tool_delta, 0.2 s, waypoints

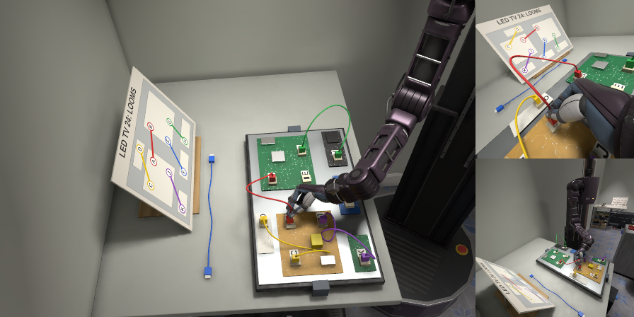R 82 944 570, -63 61 -49, -50 17 85, 0, tips 13 34 105, 14 43 105, 4 48 106, -8 36 47, -18 35 43. Base. Camera 1040, -5 78 63, 100 6 0

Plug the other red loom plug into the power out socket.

R498501501500499500500t502522491i504480490m501502499r500500500l500500501 B500500500
